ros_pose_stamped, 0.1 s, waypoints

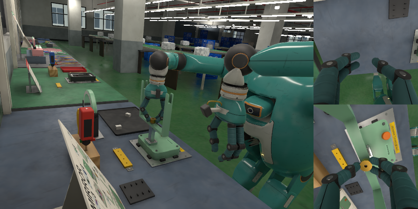R 565 -105 154, 1 0 -100, -99 15 -1, 18, tips 0 -19 145, 12 16 146, -12 16 146. L 513 260 210, 1 0 -100, 0 -100 0, 26, tips 0 22 145, 12 -21 147, -12 -21 146. Base. Camera 863 650 483, -36 -88 -31, -93 35 9
right_pose: {position: {x: 0.5646, y: -0.1051, z: 0.1537}, orientation: {x: -0.652, y: 0.759, z: -0.005, w: 0.003}}
right_gripper: {position: 0.0180}
right_thumb: {thumb_x: 0.0000, thumb_y: -0.0193, thumb_z: 0.1450}
right_index: {index_x: 0.0115, index_y: 0.0158, index_z: 0.1461}
right_middle: {middle_x: -0.0115, middle_y: 0.0158, middle_z: 0.1460}
left_pose: {position: {x: 0.5127, y: 0.2595, z: 0.2098}, orientation: {x: -1.000, y: -0.001, z: -0.007, w: 0.000}}
left_gripper: {position: 0.0256}
left_thumb: {thumb_x: 0.0000, thumb_y: 0.0219, thumb_z: 0.1453}
left_index: {index_x: 0.0115, index_y: -0.0207, index_z: 0.1467}
left_middle: {middle_x: -0.0115, middle_y: -0.0209, middle_z: 0.1464}
base: {forward: 0.0000, left: 0.0000, turn_left: 0.000}

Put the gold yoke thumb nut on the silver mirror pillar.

right_pose: {position: {x: 0.5638, y: -0.1053, z: 0.1540}, orientation: {x: -0.446, y: 0.895, z: -0.005, w: 0.004}}
right_gripper: {position: 0.0042}
right_thumb: {thumb_x: 0.0000, thumb_y: -0.0092, thumb_z: 0.1411}
right_index: {index_x: 0.0115, index_y: 0.0083, index_z: 0.1434}
right_middle: {middle_x: -0.0115, middle_y: 0.0115, middle_z: 0.1450}
left_pose: {position: {x: 0.5125, y: 0.2588, z: 0.2100}, orientation: {x: -1.000, y: 0.001, z: -0.008, w: 0.001}}
left_gripper: {position: 0.0259}
left_thumb: {thumb_x: 0.0000, thumb_y: 0.0220, thumb_z: 0.1453}
left_index: {index_x: 0.0115, index_y: -0.0213, index_z: 0.1463}
left_middle: {middle_x: -0.0115, middle_y: -0.0219, middle_z: 0.1461}
base: {forward: -0.0001, left: -0.0002, turn_left: 0.000}
